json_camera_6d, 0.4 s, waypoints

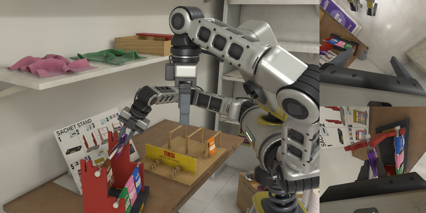R -144 129 1175, -48 81 35, 85 52 -3, 20. L 57 11 720, -1 95 31, -4 31 -95, 110. Base. Camera 774, 1 -95 -31
{"right": {"position": [-0.144, 0.129, 1.175], "rotation": [0.206, -0.284, 0.936, 0.854, 0.519, -0.030], "gripper": 0.020}, "left": {"position": [0.057, 0.011, 0.720], "rotation": [0.999, 0.023, -0.031, -0.036, 0.307, -0.951], "gripper": 0.110}, "base": [0.000, 0.000, 0.000]}

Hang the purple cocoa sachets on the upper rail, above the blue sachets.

{"right": {"position": [-0.162, 0.160, 1.188], "rotation": [0.203, -0.289, 0.936, 0.853, 0.521, -0.024], "gripper": 0.018}, "left": {"position": [0.057, 0.011, 0.720], "rotation": [0.999, 0.023, -0.031, -0.036, 0.307, -0.951], "gripper": 0.110}, "base": [-0.001, 0.000, 0.000]}
